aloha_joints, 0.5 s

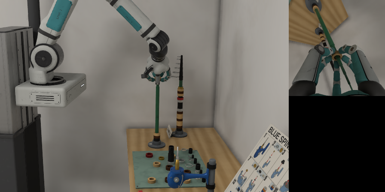R joints -6 17 119 53 57 -123, 496 220 326, -5 67 -74, -5 74 67, 29, tips 0 -21 146, 21 -7 146, 13 18 146, -14 18 147, -21 -7 146. Torso joints 744. Camera 629 -1504 681, -11 96 -25, 99 11 1
[-0.111, 0.290, 2.069, 0.926, 0.999, -2.143, 0.18, 0.000, -0.021, 0.146, 0.021, -0.007, 0.146, 0.013, 0.018, 0.146, -0.014, 0.018, 0.147, -0.021, -0.007, 0.146, 0.744]

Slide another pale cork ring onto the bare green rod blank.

[-0.025, 0.438, 2.089, 1.159, 1.108, -2.439, 0.14, 0.000, -0.019, 0.146, 0.021, -0.006, 0.145, 0.011, 0.015, 0.145, -0.010, 0.015, 0.145, -0.020, -0.006, 0.146, 0.744]
